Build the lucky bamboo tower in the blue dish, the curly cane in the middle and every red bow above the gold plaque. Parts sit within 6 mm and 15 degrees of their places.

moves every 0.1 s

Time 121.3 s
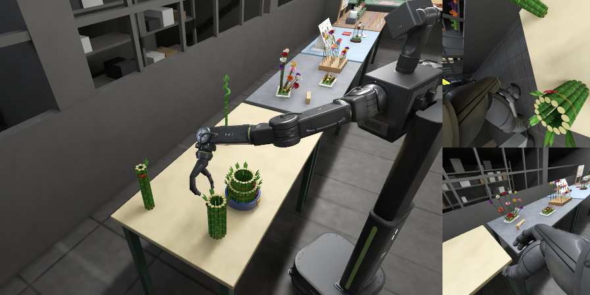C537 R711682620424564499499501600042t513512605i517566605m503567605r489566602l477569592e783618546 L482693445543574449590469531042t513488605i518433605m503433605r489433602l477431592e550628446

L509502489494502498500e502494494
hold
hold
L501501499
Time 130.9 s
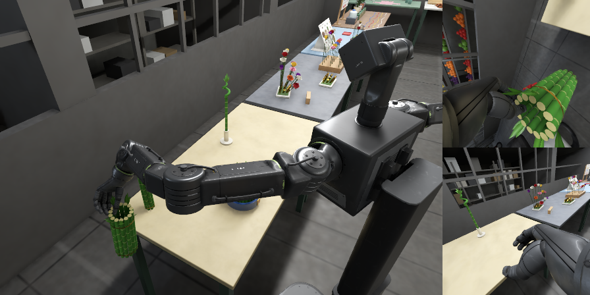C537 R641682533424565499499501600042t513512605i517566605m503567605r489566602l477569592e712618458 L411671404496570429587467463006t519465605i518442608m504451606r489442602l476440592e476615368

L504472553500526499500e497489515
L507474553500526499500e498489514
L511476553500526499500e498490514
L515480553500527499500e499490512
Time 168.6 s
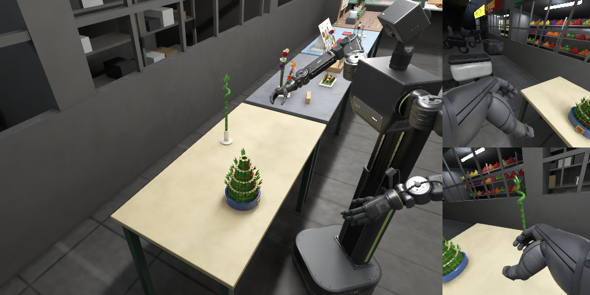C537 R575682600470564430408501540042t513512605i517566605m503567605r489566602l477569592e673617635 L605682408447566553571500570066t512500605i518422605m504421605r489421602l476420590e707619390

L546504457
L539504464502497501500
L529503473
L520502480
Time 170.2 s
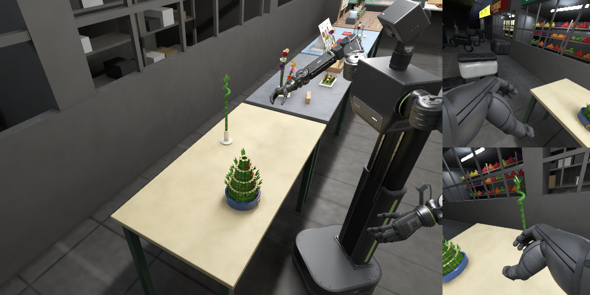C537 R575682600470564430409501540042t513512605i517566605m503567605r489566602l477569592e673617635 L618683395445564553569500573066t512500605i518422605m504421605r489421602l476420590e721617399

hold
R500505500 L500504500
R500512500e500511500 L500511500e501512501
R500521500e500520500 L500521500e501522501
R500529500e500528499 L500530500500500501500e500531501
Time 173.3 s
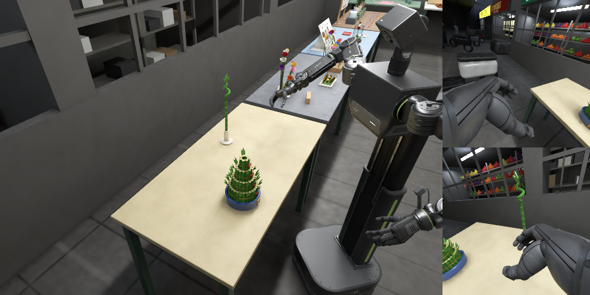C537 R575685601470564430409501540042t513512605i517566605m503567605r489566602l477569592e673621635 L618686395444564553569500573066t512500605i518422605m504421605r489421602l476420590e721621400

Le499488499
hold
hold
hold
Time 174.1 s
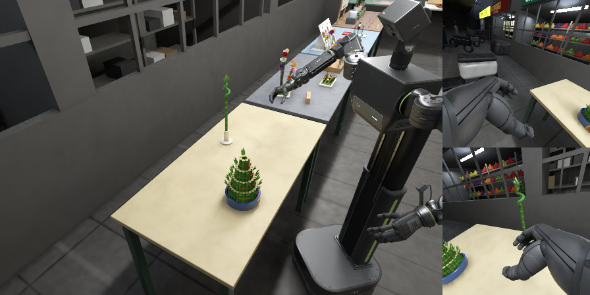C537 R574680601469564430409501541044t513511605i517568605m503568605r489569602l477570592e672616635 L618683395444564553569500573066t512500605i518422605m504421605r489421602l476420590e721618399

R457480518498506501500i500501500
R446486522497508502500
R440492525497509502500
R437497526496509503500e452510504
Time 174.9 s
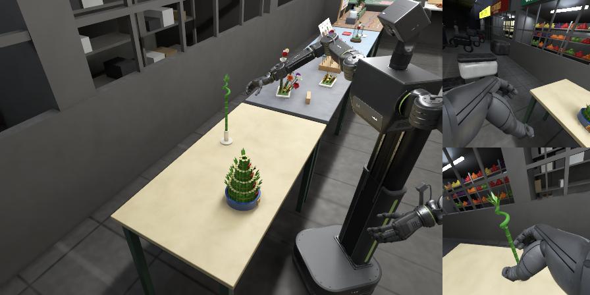C537 R539675617455558432417501555046t513510605i518568605m503568605r489569602l477571592e645618638 L618683395444564553569500573066t512500605i518422605m504421605r489421602l476420590e721618400

R443509524498509502500
R451509521499508502500
R459509517499506502500
R469508513499505502500
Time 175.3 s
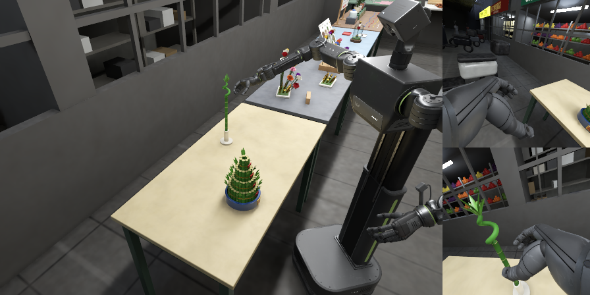C537 R522677624449555434421501562046t513510605i518568605m503568605r489569602l477571592e630623636 L618683395444564553569500573066t512500605i518422605m504421605r489421602l476420590e721618399

R478507509
R487505506
hold
hold
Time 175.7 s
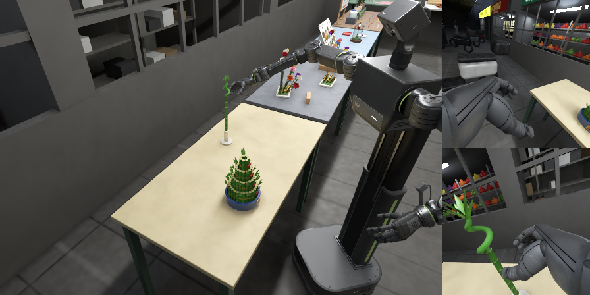C537 R517679627447554435423500564046t513510605i518568605m503568605r489569602l477571592e625625634 L618683395444564553569500573066t512500605i518422605m504421605r489421602l476420590e721618399

hold
hold
R494504493t500503500i500497500m500497500r501497500l500497500
R488507485501501500500t500505500i500495500m500495500r501495500l500495500
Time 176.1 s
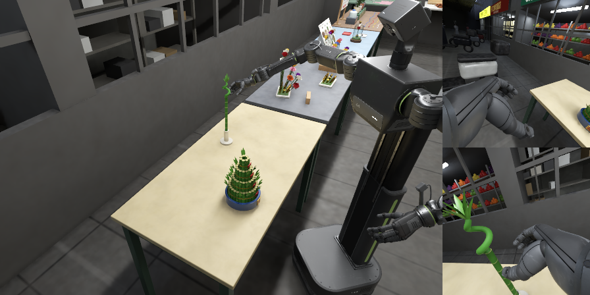C537 R516679626446554436423500564043t513511605i517567605m503567605r489568602l477569592e624625634 L618683395444564553569500573066t512500605i518422605m504421605r489421602l476420590e721618399

R483510478i500495500m500495500l500495500
R481511475t500504500i500498500m500499500r500496500
R481510476t501515497i500493499m500496499
R483509479t500503500i500498500m500498500
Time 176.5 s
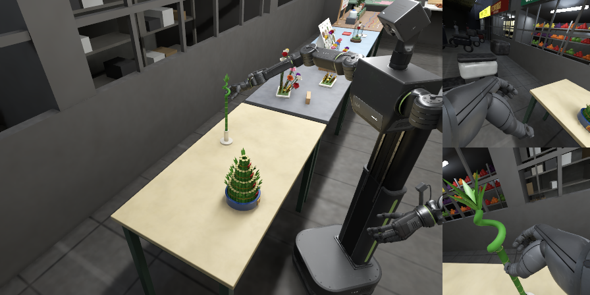C537 R510682619446555436423499564028t513522604i517561605m503562605r490563602l477565592e619628631 L618683395444564553569500573066t512500605i518422605m504421605r489421602l476420590e721618399

R487507483t500498500i501500500m500499500
R490506487t499493501i500503500
R494504492
hold
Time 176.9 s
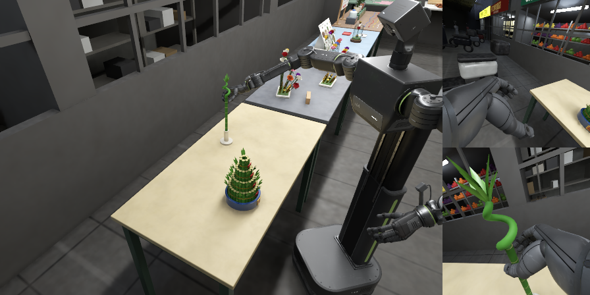C537 R506684615446555436424499564034t513516604i518563605m503562605r490563602l477565592e616631629 L618683395444564553569500573066t512500605i518422605m504421605r489421602l476420590e721618399

hold
hold
hold
Rt501513500i501493501m500492501
Rt502516500m500493502
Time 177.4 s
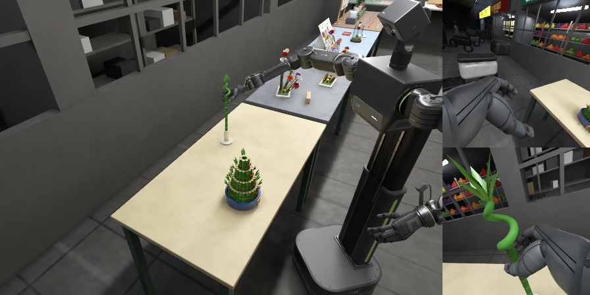C537 R506684615446555436424499565025t513522605i518560606m503559606r490563602l477565592e615631629 L618683395444564553569500573066t512500605i518422605m504421605r489421602l476420590e721618399

Ri501493501m500493501
Ri500493501m500491500
Rt500504500i499493500m500491499
Rt500507499i499492500m500490499
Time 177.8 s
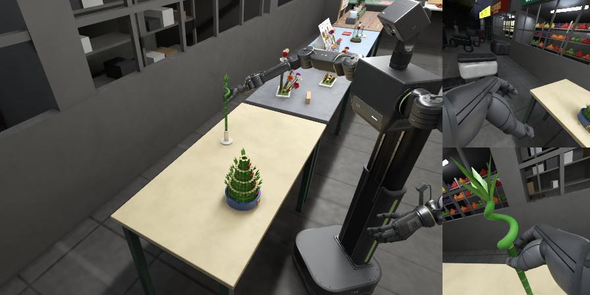C537 R506684615446555436424499565013t514527606i518552607m503553608r490563602l477565592e615631629 L618683395444564553569500573066t512500605i518422605m504421605r489421602l476420590e721618399

Rt500511497i499491498m500489497
Rt499514495i499489497m501487494
Ri499489497m501487494
Rt498516495
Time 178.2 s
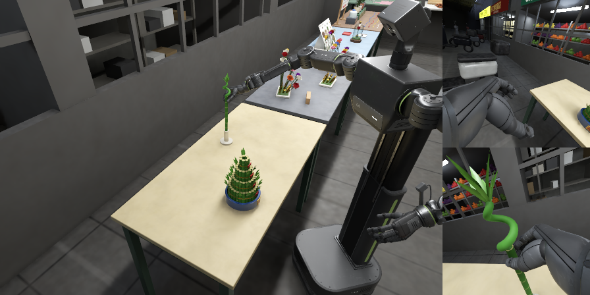C537 R506684615446555436424499565011t513526606i518548607m503550607r490563602l477565592e616631629 L618683395444564553569500573066t512500605i518422605m504421605r489421602l476420590e721618399

hold
hold
R500489499
R500477499
R500467499
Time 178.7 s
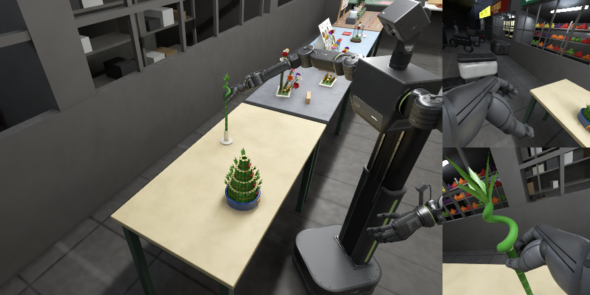C537 R506681614446555436424499564011t512526606i517548607m503549607r490563602l477565592e615629629 L618683395444564553569500573066t512500605i518422605m504421605r489421602l476420590e721618399

R501463500
R502463500
R503468499
R503473498e507482503
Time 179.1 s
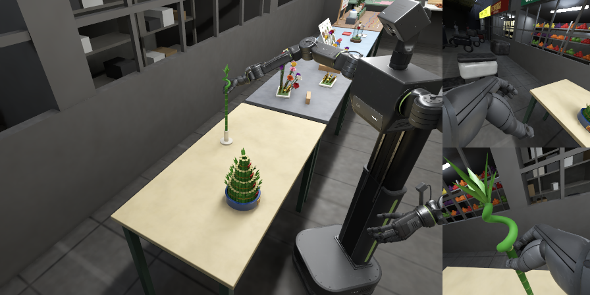C537 R506670614446555436424499565011t512526606i517548607m503549607r490563602l477565592e616619630 L618683395444564553569500573066t512500605i518422605m504421605r489421602l476420590e721618399

R504477494e509492504
R504478492e510499505
R504477489
R506476485
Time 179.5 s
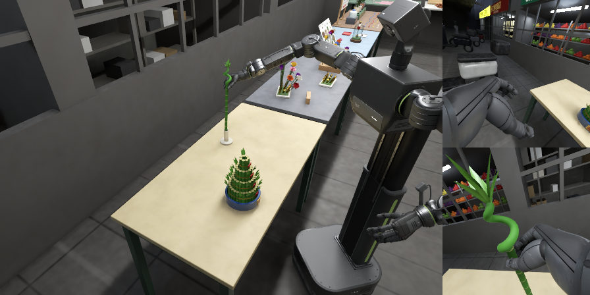C537 R507662612445555437424499565011t512526606i517548607m503549607r490563602l477565592e619617632 L618683395444564553569500573066t512500605i518422605m504421605r489421602l476420590e721618400

R510469473499499499500
R516461461
R523456453500500500500
R531457451
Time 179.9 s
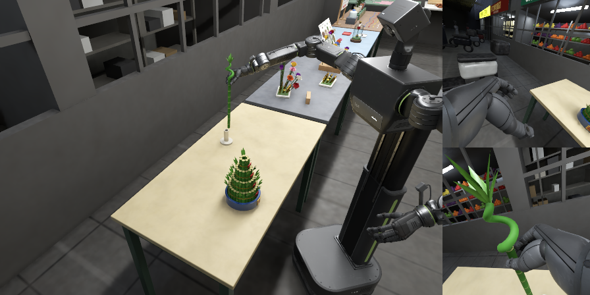C537 R511651602446555436424501565011t512526606i517548607m503549607r490563602l477565592e624618634 L618683395444564553569500573066t512500605i518422605m504421605r489421602l476420590e721618400

R542462453
R552471459
R561482471e540522510
R567491486e551525509
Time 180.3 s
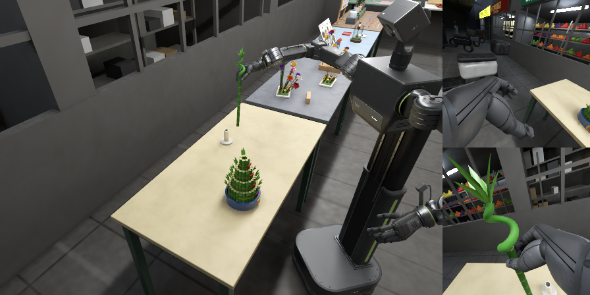C537 R525641588446555437424500565011t512526606i517548607m503549607r490563602l477565592e633624636 L618683395444564553569500573066t512500605i518422605m504421605r489421602l476420590e721618399

R568497504
R563499519
R553500527
R541501529500499500500
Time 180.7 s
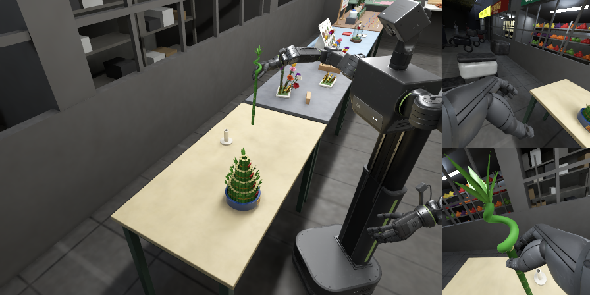C537 R545640591445555437424500565011t512526606i517548607m503549607r490563602l477565592e652633637 L618683395444564553569500573066t512500605i518422605m504421605r489421602l476420590e721618399

R529502524
R519501518
R510501511
R505501506
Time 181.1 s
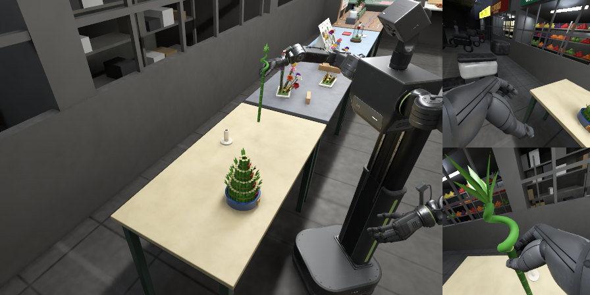C537 R553640597446555436424500565011t512526606i517548607m503549607r490563602l477565592e663636635 L618683395444564553569500573066t512500605i518422605m504421605r489421602l476420590e721618399

hold
hold
hold
hold
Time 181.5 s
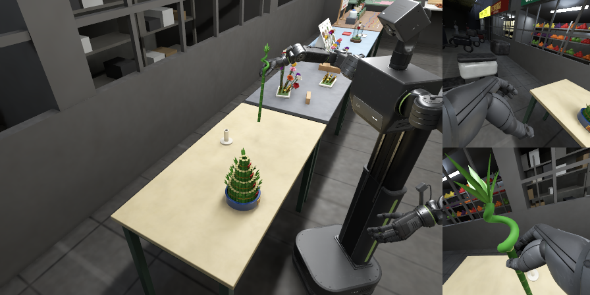C537 R553640598446555436424500565010t512526606i517548607m503549607r490563602l477565592e664636635 L618683395444564553569500573066t512500605i518422605m504421605r489421602l476420590e721618399

hold
R500501500
R499502500
hold
hold
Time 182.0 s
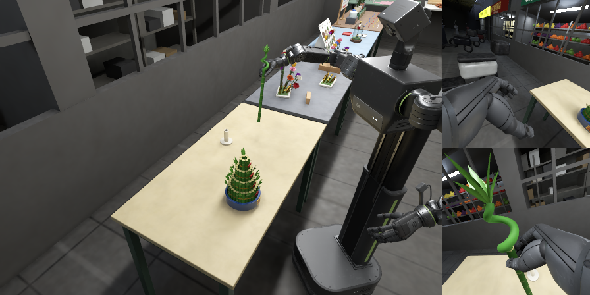C537 R553640598446555436424500565010t512526606i517548607m503549607r490563602l477565592e663636635 L618683395444564553569500573066t512500605i518422605m504421605r489421602l476420590e721618399

hold
hold
R500503500e499506500 L500504500e500503500
R500509500e499513500 L500510500e500509500
R500518500e499521500 L500518500e500518500
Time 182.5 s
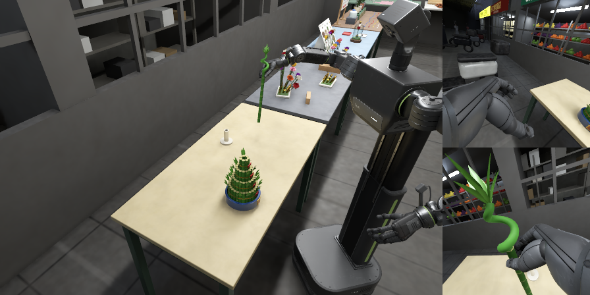C537 R553642598446555436424500565010t512526606i517548607m503549607r490563602l477565592e663637635 L618685395444564553569500573066t512500605i518422605m504421605r489421602l476420590e721619399

R500527499e500527500 L500527500e500526500
R501535499e501530499 L500535500e500533500
R501535500e502530499 L500536500e500534500
R501533500e502528500 L500533500e500532500
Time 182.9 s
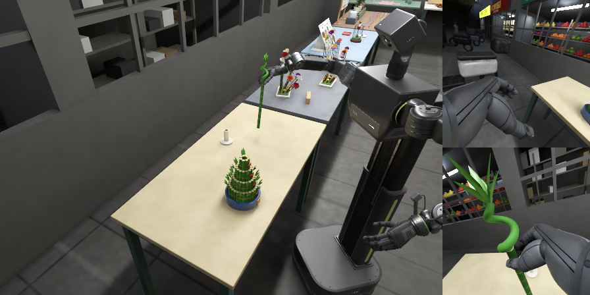C537 R553652598446555436424500565010t512526606i517548607m503549607r490563602l477565592e663646635 L618695395444564553569500573066t512500605i518422605m504421605r489421602l476420590e721628399

R500532500e501529500 L501532500e500531500
R500530500e500529500 L501529500e500528500
R500529500e500528500 L500529500e500527500
R500528500e500527500 L500528500e500527500
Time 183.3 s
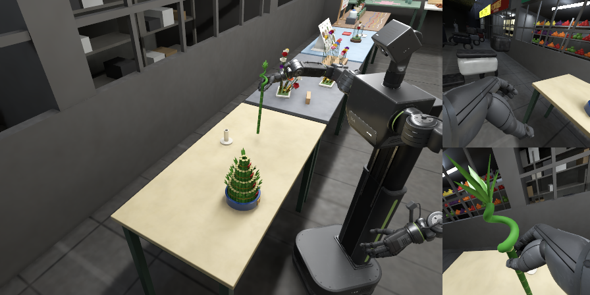C537 R553661598446555436424500565010t512526606i517548607m503549607r490563602l477565592e664655635 L618704395444564553569500573066t512500605i518422605m504421605r489421602l476420590e721637399

R500524500e499526500 L500525500e500524500
R500517500e498523501 L500518500e500518501
hold
L500505500
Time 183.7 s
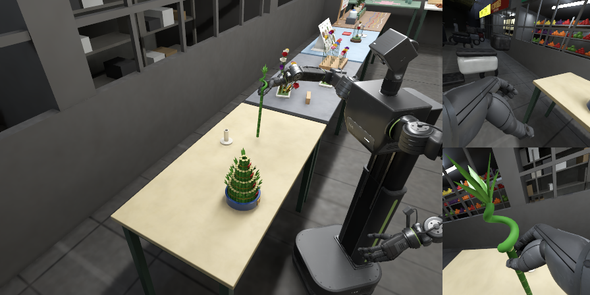C537 R553666598446555436424500565010t512526606i517548607m503549607r490563602l477565592e663662635 L618709395444564553569500573066t512500605i518422605m504421605r489421602l476420590e721644400

hold
hold
hold
hold
R499491495500499500500
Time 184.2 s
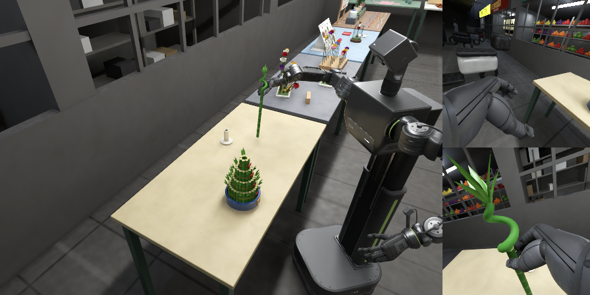C537 R553666598446555436424500565010t512526606i517548607m503549607r490563602l477565592e663663635 L618709395444564553569500573066t512500605i518422605m504421605r489421602l476420590e721644400

R497478488500498500500
R494462480500497500500
R492449474500495500500
R491442470500494500500
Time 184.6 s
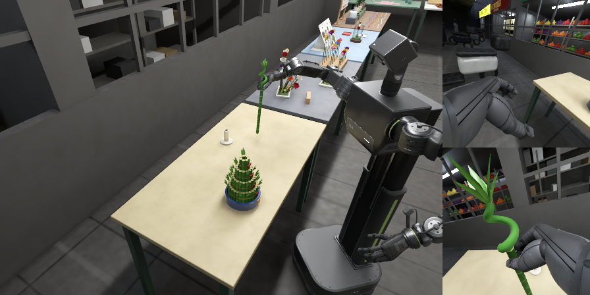C537 R551654592448555434421500562010t512526606i517548607m503549607r490563602l477565592e657659637 L618709395444564553569500573066t512500605i518422605m504421605r489421602l476420590e721644400

R491438468500493500500
R491437467500493500500
R491436467500493500500
R491436466499493500500
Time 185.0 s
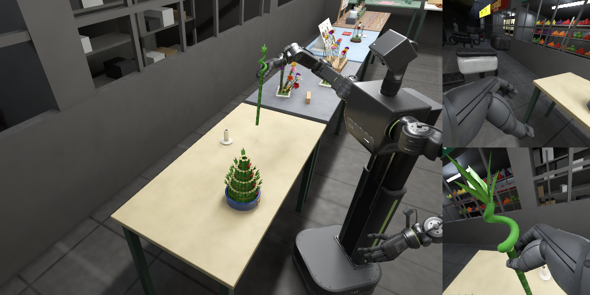C537 R548634581454556431417500556010t512526606i517548607m503549607r490563602l477565592e642651638 L618709395444564553569500573066t512500605i518422605m504421605r489421602l476420590e721644400

R491437464500492500500
R489440460500492500500
R488445455500492500500e454458481
R486453449500492500500e456457477
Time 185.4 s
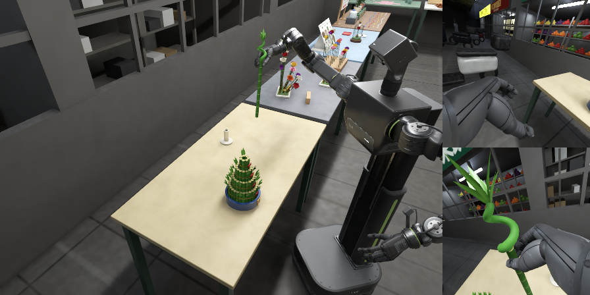C537 R544615568461556427412501548010t512526606i517548607m503549607r490563602l477565592e625639634 L618709395444564553569500573066t512500605i518422605m504421605r489421602l476420590e721644400

R485461443500492500500
R483472438500492500500
R482482434499492500500
R481491432499493500500
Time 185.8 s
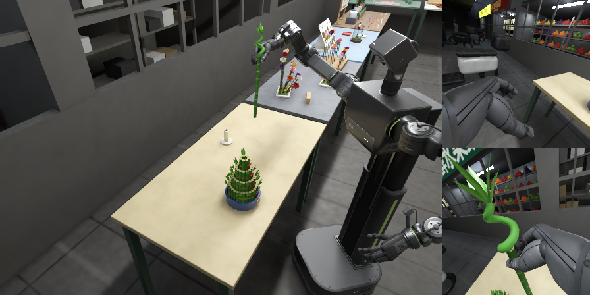C537 R538606549468556424408501540010t512526606i517548607m503549607r490563602l477565592e612626625 L618709395444564553569500573066t512500605i518422605m504421605r489421602l476420590e721644400

R480497430499493500500
R481501430500493501500e466477460
R481505430500493501500e468480458
R481509431500493500500e470483457
